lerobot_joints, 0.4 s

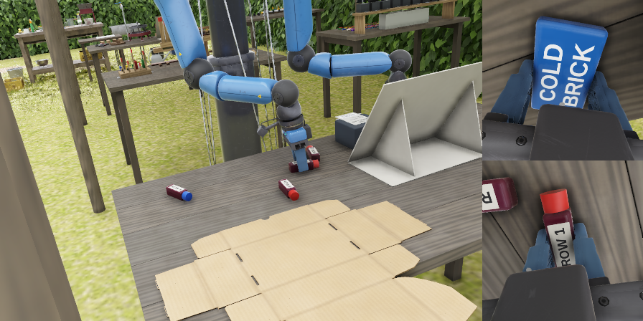R joints -40 9 80 6 -83 -46, 398 82 18, 1 15 -99, 100 -7 0, 26. L joints 59 -7 99 0 -92 -81, 239 483 17, -1 -1 -100, -37 -93 1, 60. Torso joints 768. Base. Camera 1499 -285 536, -91 16 -39, 21 97 -11
{"right_j1.pos": -39.8, "right_j2.pos": 9.0, "right_j3.pos": 80.4, "right_j4.pos": 6.3, "right_j5.pos": -83.4, "right_j6.pos": -46.5, "right_grip.pos": 27, "left_j1.pos": 59.2, "left_j2.pos": -7.0, "left_j3.pos": 98.8, "left_j4.pos": -0.1, "left_j5.pos": -92.2, "left_j6.pos": -81.2, "left_grip.pos": 64, "t1.pos": 767.9, "forward.pos": 0.0, "left.pos": 0.0, "turn_left.pos": 0.0}

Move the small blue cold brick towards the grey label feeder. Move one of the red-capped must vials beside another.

{"right_j1.pos": -39.8, "right_j2.pos": 8.9, "right_j3.pos": 80.5, "right_j4.pos": 6.3, "right_j5.pos": -83.2, "right_j6.pos": -46.5, "right_grip.pos": 43, "left_j1.pos": 59.3, "left_j2.pos": -7.0, "left_j3.pos": 98.7, "left_j4.pos": -0.1, "left_j5.pos": -92.0, "left_j6.pos": -81.2, "left_grip.pos": 80, "t1.pos": 767.9, "forward.pos": 0.0, "left.pos": 0.1, "turn_left.pos": 0.0}
